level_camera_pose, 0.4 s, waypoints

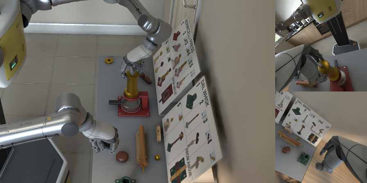R -55 1127 928, 0 100 0, 100 0 -1, 17, tips 15 28 134, 17 74 135, 6 47 80, -11 43 71. L 37 1194 1404, 0 100 -1, 90 0 45, 48, tips 13 -18 134, 27 -82 135, 7 -82 135, -11 -47 60. Camera 1397, 3 68 73, 100 -5 0
R486782482500600500600500499017t500500500i500500500m500500500r500500500 L509798601500600499590500545048t500500500i500500500m500500500r500500500

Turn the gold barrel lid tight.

R486782482500600500600500499016i500499500 L509798601500600500600500490033t501471493i497514497m500513496r500501500
